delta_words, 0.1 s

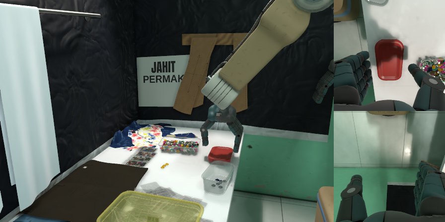R 751 281 1232, 0 100 0, -95 0 31, 156, tips 0 -96 181, 43 93 184, 14 93 184, -14 93 184, -43 93 184. L 231 470 1199, 0 100 -1, -95 0 31, 111, tips 0 70 181, 43 -67 184, 14 -67 184, -14 -67 184, -43 -67 184. Camera 542, 0 26 97, 100 2 0

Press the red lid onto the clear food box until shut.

R right 0 L right 1 down 23 away 2 cw 1 open 1t500501500i500501500m500501500r500501500l500501500
